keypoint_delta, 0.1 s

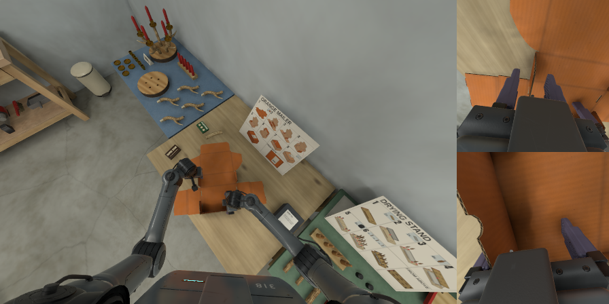R -3 949 44, -18 98 -2, -11 0 99, 93. L -183 882 187, 3 100 0, 99 -3 12, 44. Base. Camera 966, 0 93 36, 100 0 0

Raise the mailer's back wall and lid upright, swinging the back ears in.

R500508502502496488500504497 L503515507499500500499499500 B500500500
